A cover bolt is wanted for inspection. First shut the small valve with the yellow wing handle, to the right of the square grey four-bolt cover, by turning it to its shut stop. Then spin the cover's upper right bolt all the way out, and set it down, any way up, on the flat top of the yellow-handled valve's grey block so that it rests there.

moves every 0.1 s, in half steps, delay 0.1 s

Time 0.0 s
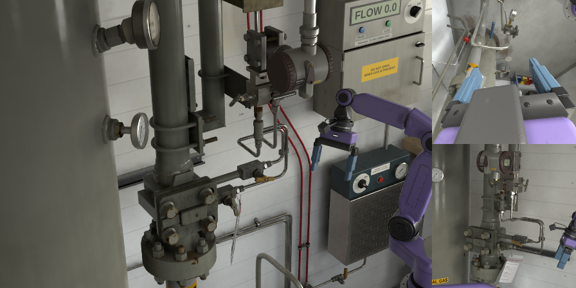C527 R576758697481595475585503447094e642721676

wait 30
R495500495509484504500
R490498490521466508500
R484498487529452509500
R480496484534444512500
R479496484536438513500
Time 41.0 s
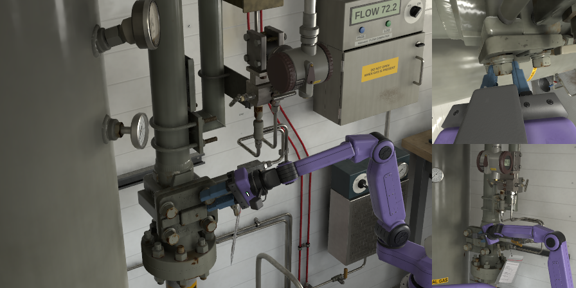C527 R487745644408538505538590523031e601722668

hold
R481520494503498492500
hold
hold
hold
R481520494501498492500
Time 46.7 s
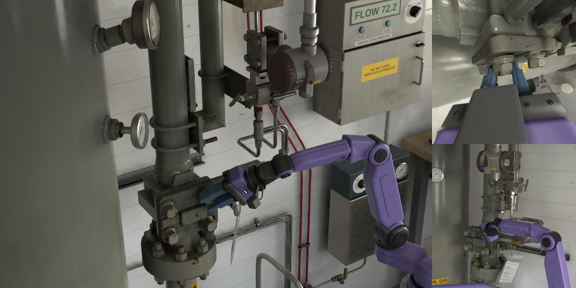C527 R487746644413549508549582530031e598722666

R483524495502500490500
hold
R483524495501500492500
R483524495501500492500
hold
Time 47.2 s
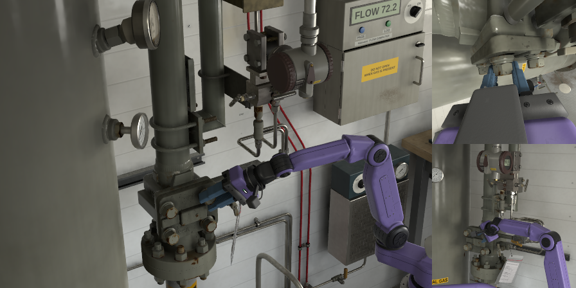C527 R487746644414551508551580531031e598722666

R483524495501500492500
hold
R483524495501498492500
hold
hold
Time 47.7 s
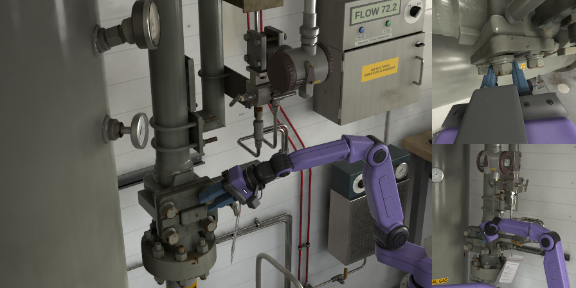C527 R487746644415552509552580532031e597723665

hold
R483524495501498492500
hold
R483524495501500492500
hold
R483524495501498492500
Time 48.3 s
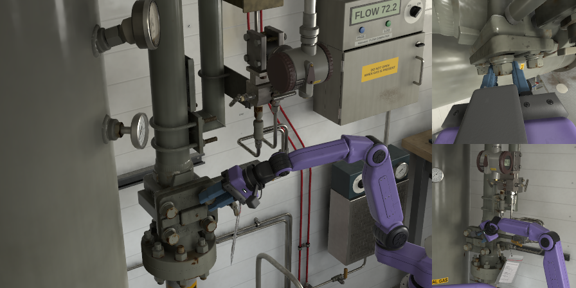C527 R487746644416553509553579532031e597723665

hold
hold
R483524495501500492500
hold
R483524495501498492500
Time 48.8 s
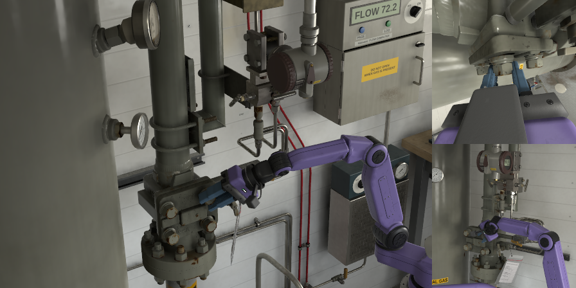C527 R487746644416554510554578533031e596723665

hold
R483524495501498492500
hold
hold
R483524495501498492500
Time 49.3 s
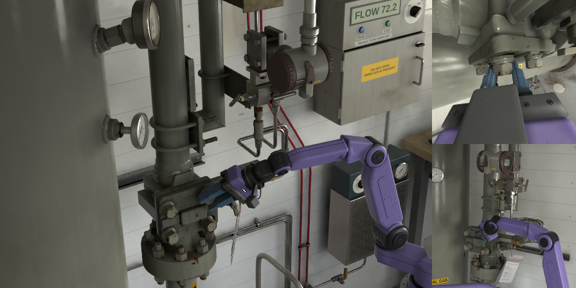C527 R487746644417555510555577533031e596723665

R485524495502498490500
R485522495504498489500
R486520497504498489500
R488518498504498487500
R490516498504500487500
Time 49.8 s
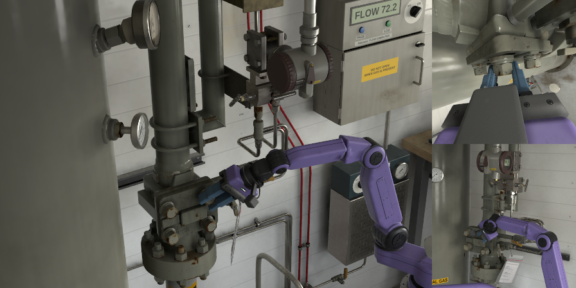C527 R487746644420559512559572536031e594723663

R490514500505500485500
R492512501505500485500
R492512501504500491500
hold
hold
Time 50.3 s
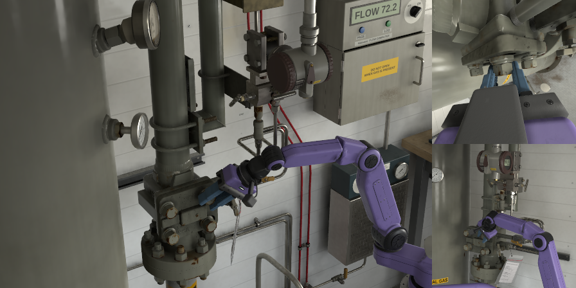C527 R488746644425564514564567539031e591724662

R490512500504500491500
R492516501507500483500
R492518501509500481500
R492520501510500479500
R492520501509500481500
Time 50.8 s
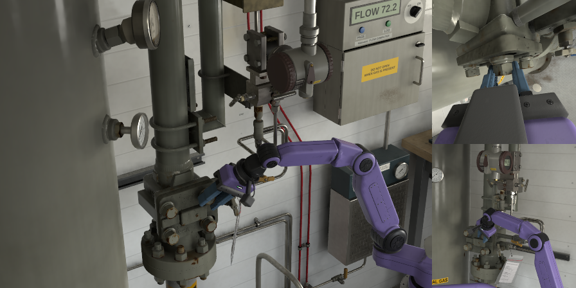C527 R488747644433571519571556543031e586726658

R492522499507500485500
R492522501504500487500
R492522501504500489500
R492524501504500489500
R492524501504500489500
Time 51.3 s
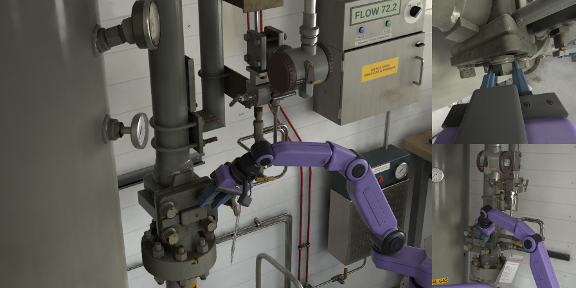C527 R488747645438575522575548545031e583727656

R492524501504500489500
R492526501506500487500
R494526501507500485500
R494528501505500485500
R494528501504500487500
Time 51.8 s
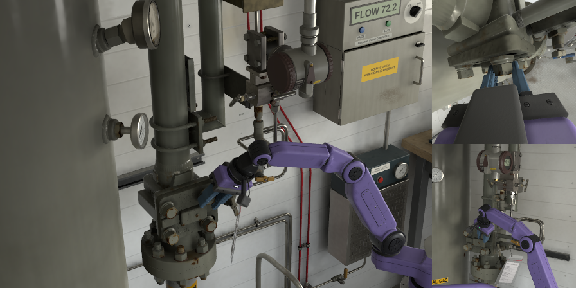C527 R489747645441577525577544546031e580728654

R494528501504500487500
R494528501504500487500
R494528501504500487500
R494528501504500487500
R494528501503500486500
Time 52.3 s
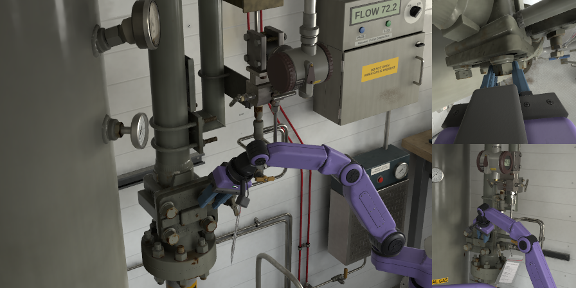C527 R489747645444578527578540547031e578729652

R494528501503500486500
R496528501505500485500
hold
R496528501503500486500
R496528501503500486500
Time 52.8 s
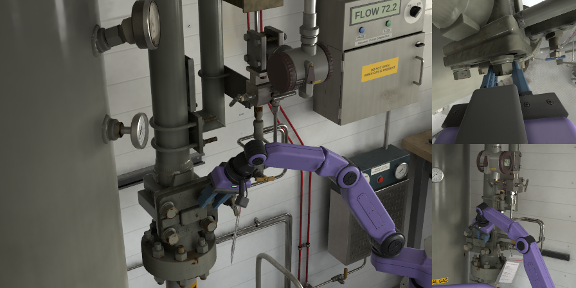C527 R489747645447580528580536548031e576730651

R496528501504500487500
R496528501505500485500
hold
R496528501503500486500
R498528502503500486500
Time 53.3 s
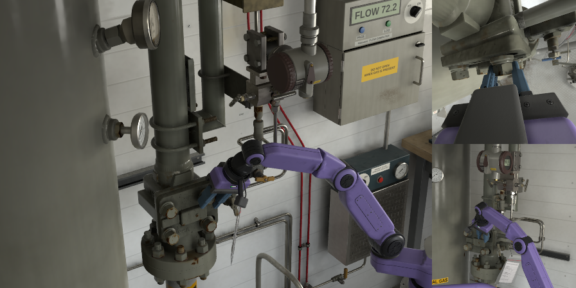C527 R489747645449581530581533549031e574731650

R498528502503500486500
R498528502503500486500
R498528502503500486500
R498528502503500486500
R498528502503500486500
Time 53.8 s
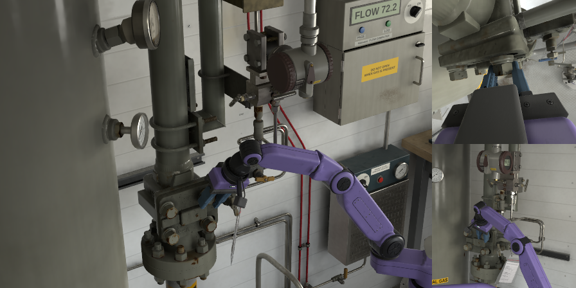C527 R489747645452582531582529549031e572732648

R498528502503500486500
R498528502503500486500
R498528502503500486500
R498528502503500486500
R500526502503500486500
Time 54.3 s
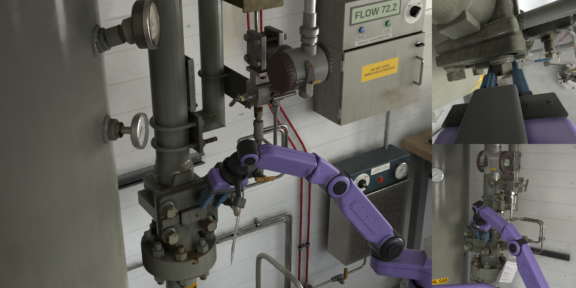C527 R489748645455583533583525550031e570734646

R500526502503500486500
R500524502503500486500
R500522502505500485500
R499520504505500485500
R497516504504500487500
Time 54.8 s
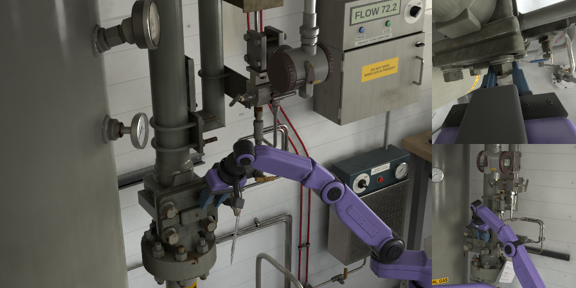C527 R490748645460584537584517551031e565737643

R497514504502500488500
hold
hold
hold
R496506501499500496500
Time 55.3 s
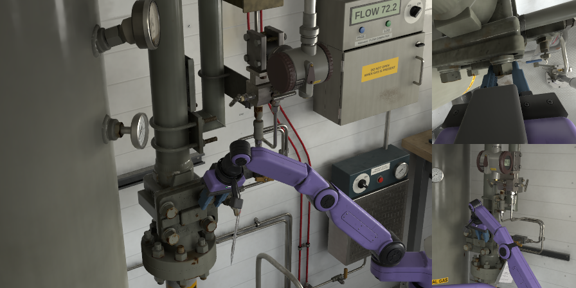C527 R490748645464585538585513551031e562740640

R496502499499500496512
R496500499
hold
hold
hold
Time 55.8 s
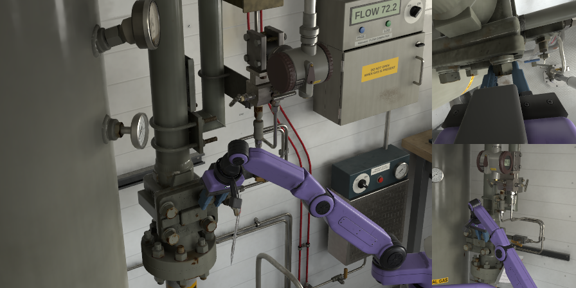C527 R490748645466586539586511551031e559742637

hold
hold
R496500497
R498498498498500502500
R496498497497500508500e523478518
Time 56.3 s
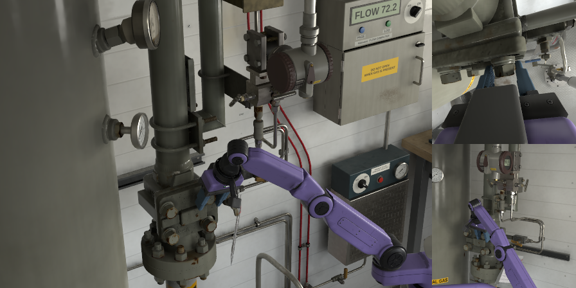C527 R489748645465586538585513551043e559743637

R496498497494500513500e548458539
R500496500491500515500
R500496498491500517500
R498496498491500519500
R496496499487500526500
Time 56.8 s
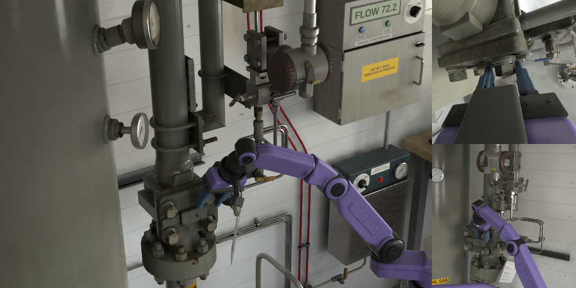C527 R489747645453582532582529549043e571733646

R496498499483502536500
R496498499480502541500
R496496497478500541500
R496496497479502539500
R496496499479502539500
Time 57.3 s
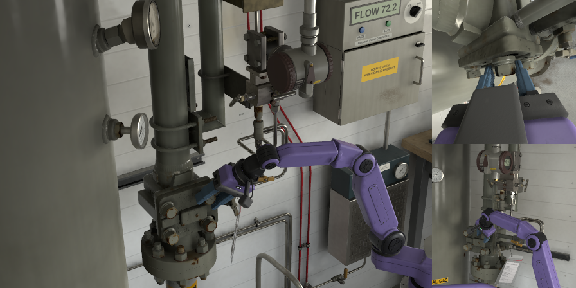C527 R488746645428566521568561540043e588725657

R496496499478502541500
R496496499479502539500
R496498497482502533500
R496500497486502524500
R496500499492502513500
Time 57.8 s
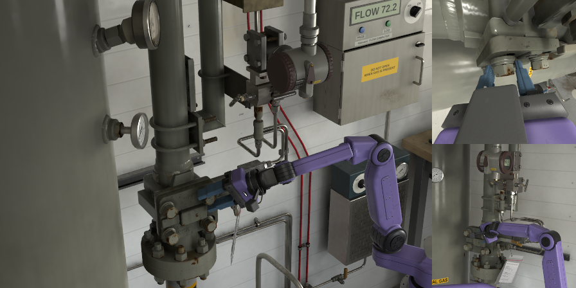C527 R487745644409540513542587525043e600721664

hold
hold
hold
R496502499500500500487
hold
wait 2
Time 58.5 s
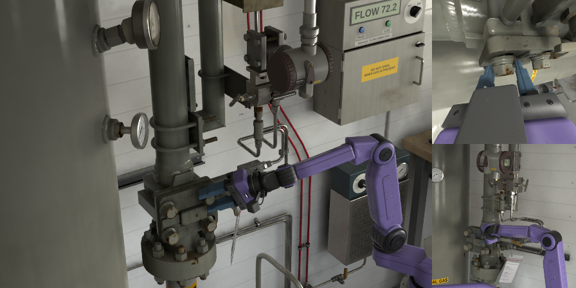C527 R487745645408537512539589523043e601721664

hold
R493498503
R491500503
R486504499500500502500
R482508497500500502490
R480512496500500502490
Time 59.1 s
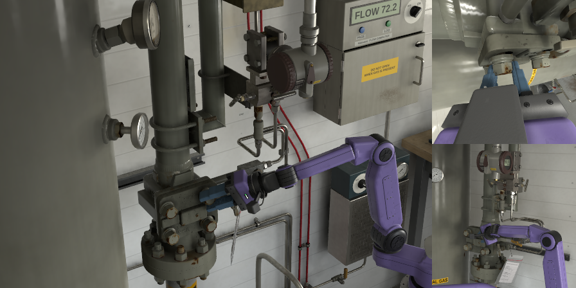C527 R487745644408538513540589523031e601721664

R480514496500500498490
R480516496505498493500
R480518496508498487500
R482520497509498485500
R482520497509498485500
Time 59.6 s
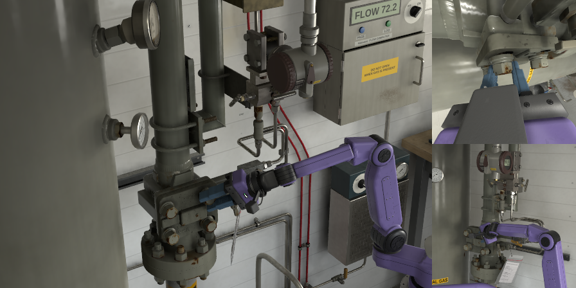C527 R487745644411542514545586526031e600721663

R482522497509498483500
R482522497509498485500
R482524497508498487500
R482524497508498487500
R482526497509498485500
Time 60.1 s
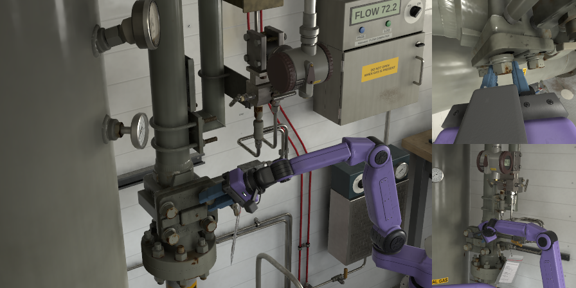C527 R487746644415549517552580531031e597722662

R482526497509498485500
R482526497506498487500
R480528496506498487500
R480528496506498487500
R498502500500500500500
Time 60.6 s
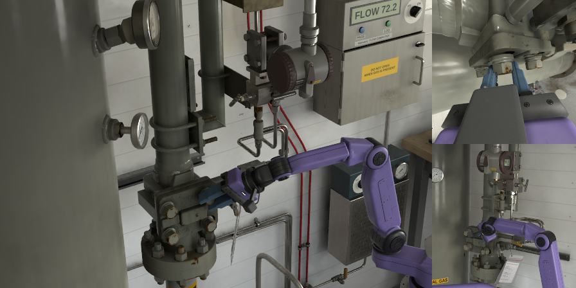C527 R487746644417553518556576533031e596722661

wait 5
R496502501
R495502503500500498512
hold
hold
hold
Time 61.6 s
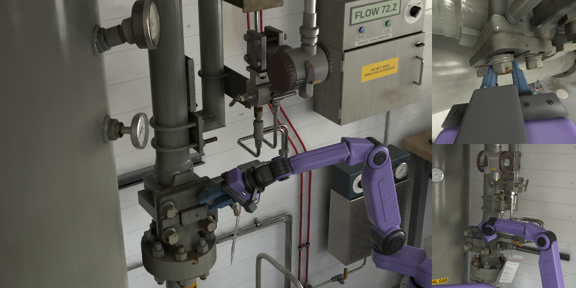C527 R487746644416552517554577532031e597722661

hold
hold
hold
R502498502
R504496503
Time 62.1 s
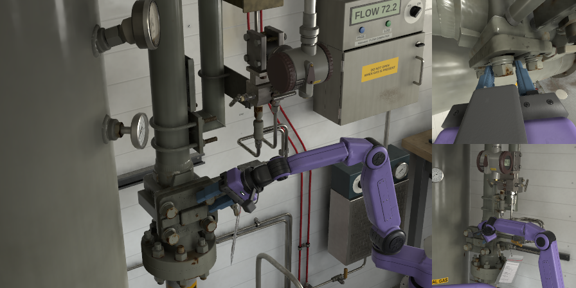C527 R487746645417552518555577532043e596722661

R504496503
hold
hold
R500500500500500498487
hold
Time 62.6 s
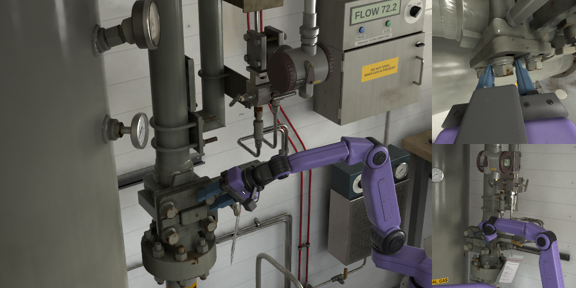C527 R487746645417553518556576533043e596722661

hold
hold
R499498504
R496502501
R492508499500500502490
R490512498500500502490
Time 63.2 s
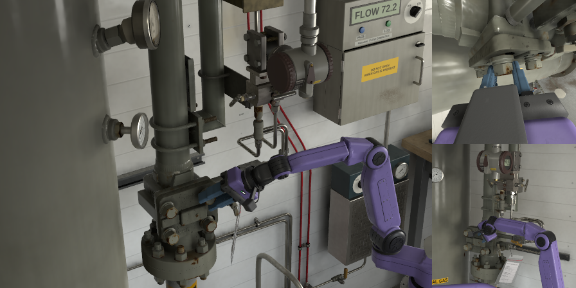C527 R487746644417553518556576533033e596722661

R490514498500500500490
R490516498
hold
R490518498503500496500
R490518498503500494500
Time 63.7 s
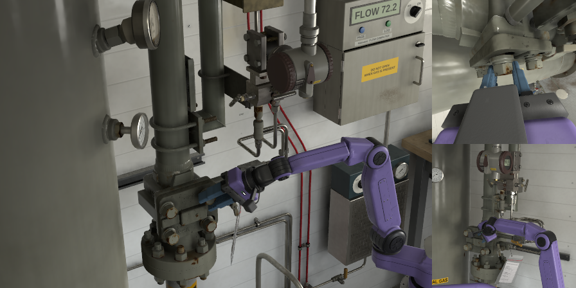C527 R487746644416552518555577532032e596722661

R490520498503500492500
R490520498506500491500
R490522498506500491500
R490522498506500491500
R490522498506500489500
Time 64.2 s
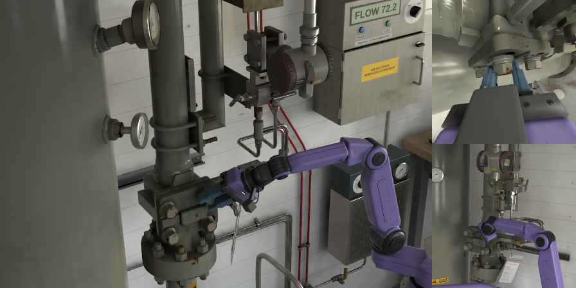C527 R487746644418554519557575534032e596722661

R490524498506500489500
R490524498506500489500
R490524498506500489500
R490524498506500489500
R490526498504500489500
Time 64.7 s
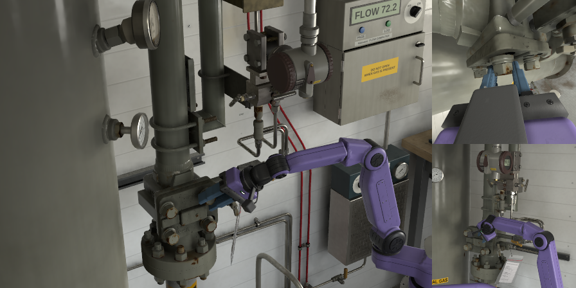C527 R487746645420556520559572535032e595722660

R490526498504500489500
R490526498506500489500
R490526498506500487500
hold
R490526498504500489500
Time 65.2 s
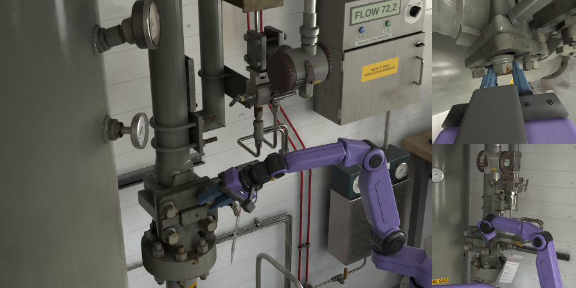C527 R487746645422558521562569537032e593723659

R490526498504500487500
R490526498506500487500
R490526498506500487500
R492526499
R492526499506500487500
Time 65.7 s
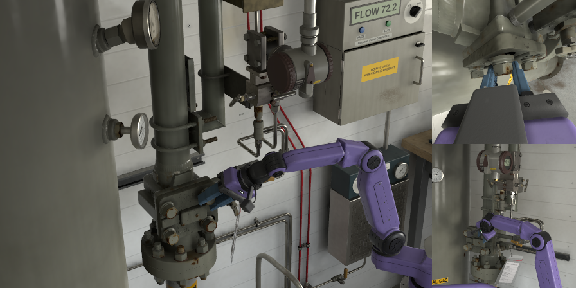C527 R488746645424561522564567538032e592723658

hold
R492526499506500487500
hold
R492526499506500489500
R492526499506500487500
